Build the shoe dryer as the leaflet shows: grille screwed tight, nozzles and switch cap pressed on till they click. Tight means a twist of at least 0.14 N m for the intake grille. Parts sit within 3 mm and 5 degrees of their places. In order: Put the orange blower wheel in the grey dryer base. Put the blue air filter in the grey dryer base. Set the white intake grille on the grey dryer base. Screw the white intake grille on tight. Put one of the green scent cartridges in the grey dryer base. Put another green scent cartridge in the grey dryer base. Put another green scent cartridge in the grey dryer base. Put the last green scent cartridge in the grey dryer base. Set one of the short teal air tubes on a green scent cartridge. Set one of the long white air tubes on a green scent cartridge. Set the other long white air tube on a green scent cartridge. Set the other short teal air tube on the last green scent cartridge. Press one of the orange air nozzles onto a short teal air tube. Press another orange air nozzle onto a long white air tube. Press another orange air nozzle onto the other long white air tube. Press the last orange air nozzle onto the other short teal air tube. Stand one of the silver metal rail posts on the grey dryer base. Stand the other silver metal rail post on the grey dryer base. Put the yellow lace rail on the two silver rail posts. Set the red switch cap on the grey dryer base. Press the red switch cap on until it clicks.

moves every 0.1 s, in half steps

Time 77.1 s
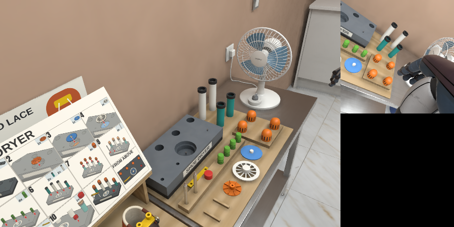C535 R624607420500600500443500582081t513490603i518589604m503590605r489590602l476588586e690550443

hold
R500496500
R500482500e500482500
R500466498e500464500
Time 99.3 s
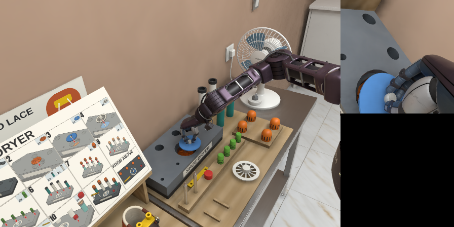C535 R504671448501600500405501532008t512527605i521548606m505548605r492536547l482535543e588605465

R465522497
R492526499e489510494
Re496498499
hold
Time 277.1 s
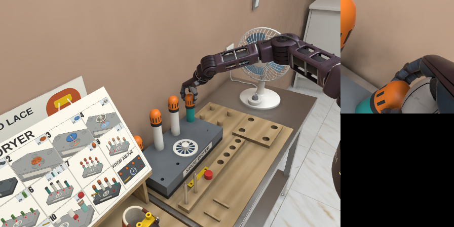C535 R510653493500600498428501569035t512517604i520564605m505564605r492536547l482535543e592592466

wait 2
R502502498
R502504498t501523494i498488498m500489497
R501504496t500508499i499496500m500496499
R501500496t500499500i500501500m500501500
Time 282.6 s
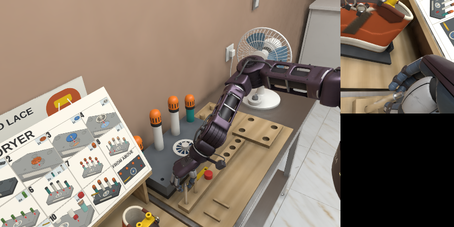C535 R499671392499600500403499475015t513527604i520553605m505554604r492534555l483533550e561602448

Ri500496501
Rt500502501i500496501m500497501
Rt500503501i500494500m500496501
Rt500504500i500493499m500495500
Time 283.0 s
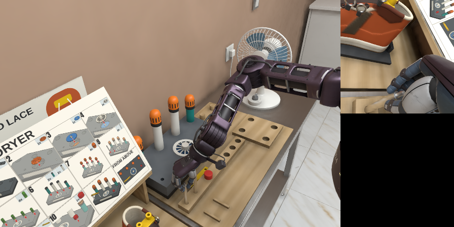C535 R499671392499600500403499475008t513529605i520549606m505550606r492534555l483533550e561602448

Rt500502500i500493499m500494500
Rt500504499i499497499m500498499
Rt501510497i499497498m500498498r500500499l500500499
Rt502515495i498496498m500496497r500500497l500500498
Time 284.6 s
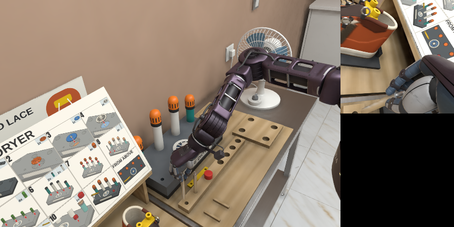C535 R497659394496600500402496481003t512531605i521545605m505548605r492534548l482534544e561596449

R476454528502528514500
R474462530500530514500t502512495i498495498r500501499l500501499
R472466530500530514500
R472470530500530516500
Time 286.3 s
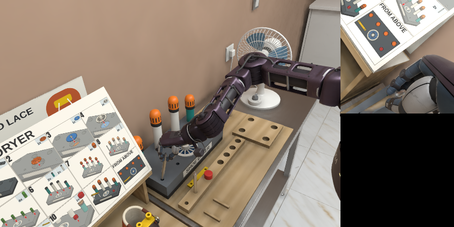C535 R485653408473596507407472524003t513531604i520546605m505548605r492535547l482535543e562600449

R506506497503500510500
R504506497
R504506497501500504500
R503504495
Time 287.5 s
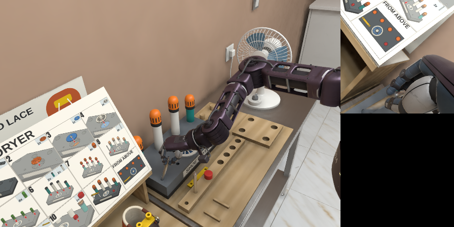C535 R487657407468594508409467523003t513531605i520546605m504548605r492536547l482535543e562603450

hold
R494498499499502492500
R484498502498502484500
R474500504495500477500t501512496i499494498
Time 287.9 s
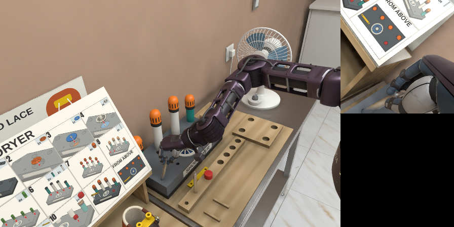C535 R485657408473596508407472524003t513531605i520546605m504548605r492536547l482535543e561602449

R470504504492498471500
R475510506492500475500
R482516503496500484500
R492522499499500492500e488502488
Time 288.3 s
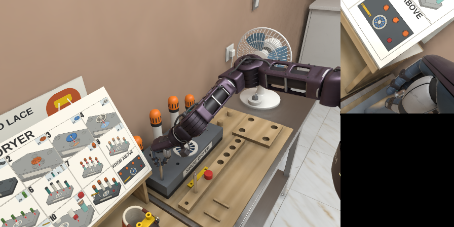C535 R480660409491600502404491525003t513531604i521546606m504548605r492536547l482535543e557599445

R500526498e493510491
R502516498e497508496
hold
R502500498
Rt500511496
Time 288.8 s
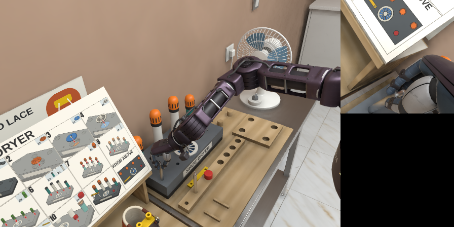C535 R480663409492600503404491525003t513531604i521546606m504548605r492536547l482535543e556600444

Rt500509497i499496498m500495497
Rt500503499i500499499m500498499
Rt500499500i500501500m500501500
Rt500497500i500503500m500503500
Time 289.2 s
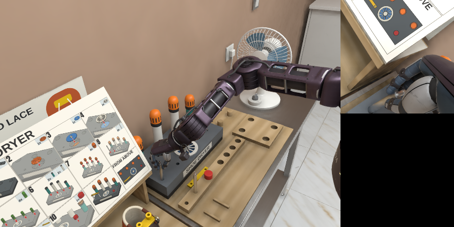C535 R480663409492600503404491525006t513530605i521547605m504549606r492536547l482535543e556601444

Rt500495500i500505500m500505500
Rt500493500i500508500m500506500r500500501l500500502
Rt500496500i499506500m501504500r500498505l500499503
Rm501501500r500499504l501498505
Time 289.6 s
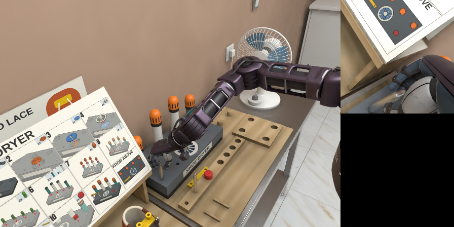C535 R480663409492600503404491525018t513524605i520554605m505555605r492535550l482534545e556601444

Rl500499503
Rr500498503l500500502
Rr500498503l500500501
Rl500500501
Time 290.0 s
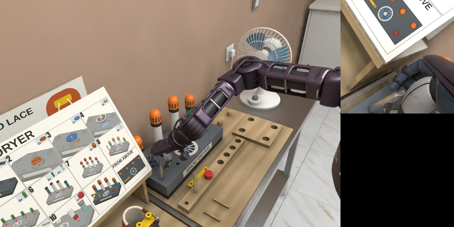C535 R480663409492600503404491525018t513524605i520555605m505554605r492533554l482533548e556601444

R502496498r500500501l500500501
R502480498r500501501l500500501
R502460498t500497500i500503500m500503500
R507446495500496500500r500501501
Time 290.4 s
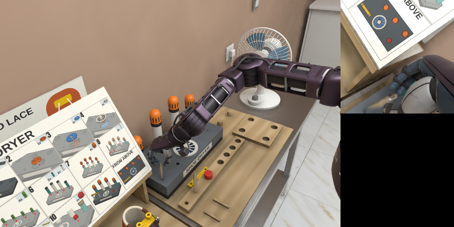C535 R480658409492600503403491525020t513523605i520556605m505556605r492534555l482533549e556598444

R519444493500490498500m500503500l501500501
R543468490499480496500
R564496485499470494500
R572510481501464492500
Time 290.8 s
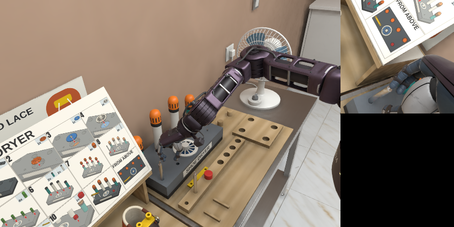C535 R490653407494600501400494508024t513521605i520558605m505558605r492534556l482533550e562594450

R574514481501464492500
R574516479499464492500
R570518480499466492500
R551524487499476494500e520494515
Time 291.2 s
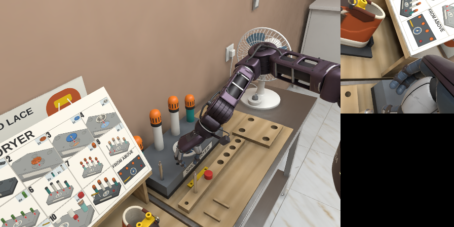C535 R505657403499600500402499483024t513521605i520558605m505558605r492534556l482533550e570595457

R531530491499484496500e509498507
R513520494
hold
hold
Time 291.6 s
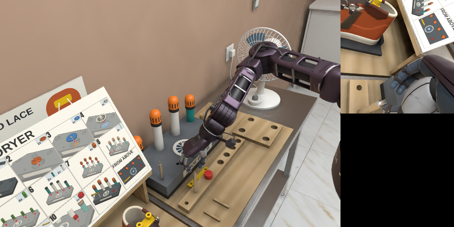C535 R508660403500600500402500478024t513521605i520558605m505558605r492534556l482533550e572595457

R500514498
R500528498
R500534498
R500536498t500504500i500496500m500496500
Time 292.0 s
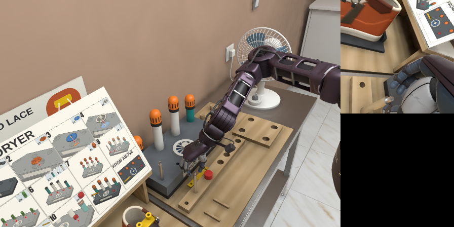C535 R508665403501600500402501478024t513521605i520558605m505558605r492534556l482533550e571598457

R500534498t500506499i500498500m500497499
R502528498t500503500i500497500m500497500
R502516498t500504499m500498499
R502504498500500502500t500498500i500499500m500501500
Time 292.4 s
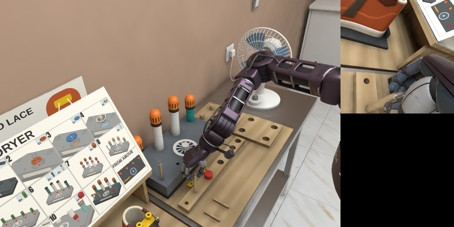C535 R508671403500600500402500478015t513526604i520554605m505554605r492534556l482533550e571602456

Rt500503499i500498499m500498499
Rt500502501i500495500m500496501
hold
Rt500502501m500496501
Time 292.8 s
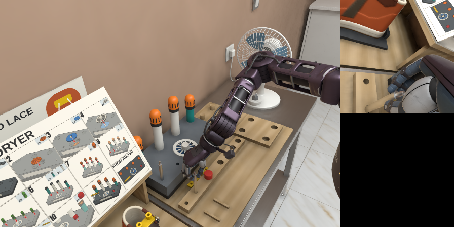C535 R508671403500600500402500478011t513528605i520550605m505551606r492534556l482533550e571602456

Rt500505500i500495500m500494500
Rt500506500i500495500m500494500
Rt500501500i500494500m500498500
Rt500506498i499498499m500498498
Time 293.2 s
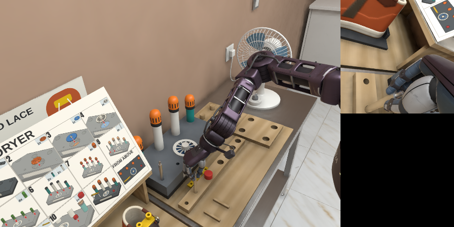C535 R508671403500600500402500478006t513528606i521546606m505547606r492534556l482533550e571602456

Rt501511496i499497498m500496497r500500498l500500498
Rt501515494i498497497m499494496
Rt501513495i499495498r500500497
Rl500500498
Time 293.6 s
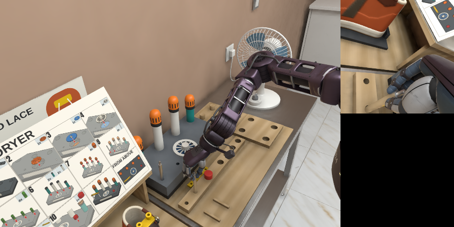C535 R508671403500600500402500478004t513531604i520548605m504547605r492534553l482533548e571602456

Rt501511496i499494498r500500498
Ri498493497r500500498l501500498
R500496498
R500480498r500500498l500500498
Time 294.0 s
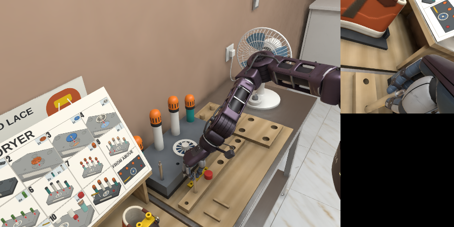C535 R508670403500600500402500478003t513531604i520548605m504547605r492534551l483533546e571602456

R500462500
R497446508501504504500m501495498r500500498l500500498e509462509
R493436521499512506500
R487440538500520512500
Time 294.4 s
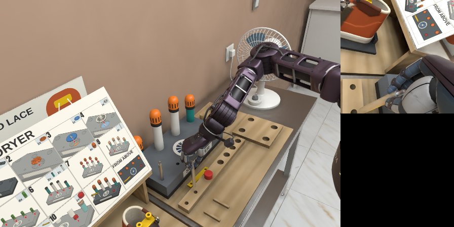C535 R506659406496600500401496484004t513531604i520548605m505547605r492534549l482533544e573596458

R482446555501524518500t500511497r500501499l500501499
R481456561501526518500
R479462562499528518500
R480474557499528518500
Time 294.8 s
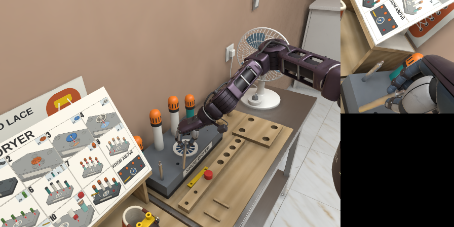C535 R501650420482598501402482504004t513531605i520548605m506547605r492535548l482534543e580594462

R482488553501526518500t500511496r499501499l500501500
R489508532502516512500
R496524511
R500518500
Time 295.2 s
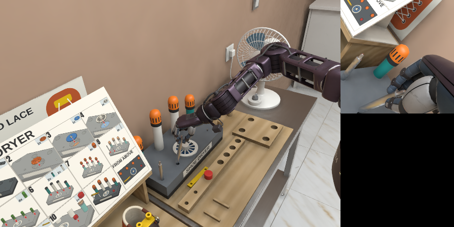C535 R499652426476597503404476513004t513531604i520548605m506547605r491535547l482535543e583598463

hold
R501500496
hold
hold
hold
R500498498
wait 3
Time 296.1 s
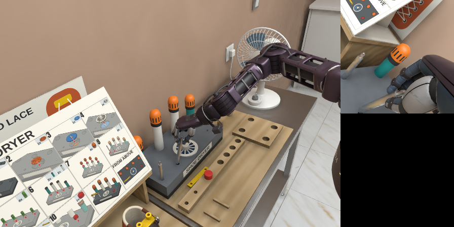C535 R499652426476597504404476513004t513531604i520548605m506547605r491535547l482535543e583599463

R501504496505502503500
R505508495509502507500
R505508495509502507500
R506506497509502505500
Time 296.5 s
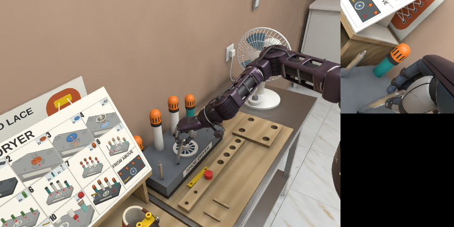C535 R499654426473596508405473513004t513531604i520548605m506547605r491535547l482535543e583601463

R504506497505502503500
R504506497e498498498
R504504497e500496500
R506502497
